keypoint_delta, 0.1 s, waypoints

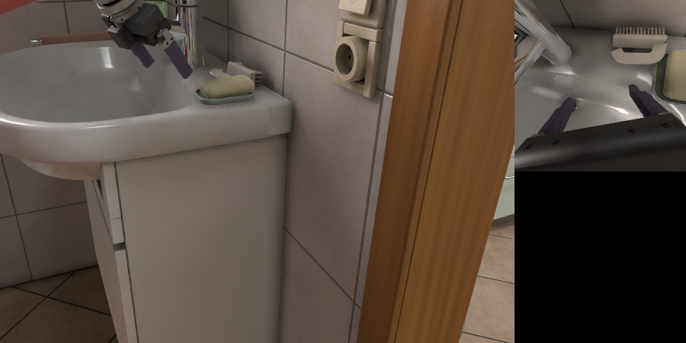R -163 197 834, 38 83 42, 74 0 -67, 100. Camera 341, 1 44 90, 100 -2 0

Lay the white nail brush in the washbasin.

R538478494525499507510497465
